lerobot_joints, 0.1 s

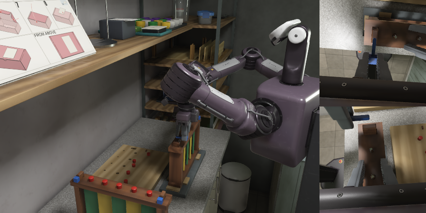R joints 109 12 -109 91 -35 36 73, 426 156 235, -25 57 -78, 91 41 0, 30. L joints 147 52 -127 132 -77 31 6, 359 216 272, 0 0 -100, 40 -92 0, 15. Torso joints 840. Base. Camera -315 1049 828, 65 -66 -37, -71 -70 0
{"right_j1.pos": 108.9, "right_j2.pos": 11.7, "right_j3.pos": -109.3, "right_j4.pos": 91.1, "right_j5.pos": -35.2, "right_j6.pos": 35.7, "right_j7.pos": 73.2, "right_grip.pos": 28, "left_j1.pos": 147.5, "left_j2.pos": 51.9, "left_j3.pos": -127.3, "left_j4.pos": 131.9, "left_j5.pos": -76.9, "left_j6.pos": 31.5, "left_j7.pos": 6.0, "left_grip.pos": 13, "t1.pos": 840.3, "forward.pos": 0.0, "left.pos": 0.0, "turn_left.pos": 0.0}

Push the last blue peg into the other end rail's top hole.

{"right_j1.pos": 108.3, "right_j2.pos": 10.9, "right_j3.pos": -109.9, "right_j4.pos": 90.8, "right_j5.pos": -35.4, "right_j6.pos": 35.2, "right_j7.pos": 73.1, "right_grip.pos": 28, "left_j1.pos": 145.7, "left_j2.pos": 53.1, "left_j3.pos": -126.0, "left_j4.pos": 136.6, "left_j5.pos": -75.2, "left_j6.pos": 29.7, "left_j7.pos": 10.7, "left_grip.pos": 0, "t1.pos": 839.6, "forward.pos": 0.0, "left.pos": 0.0, "turn_left.pos": 0.0}
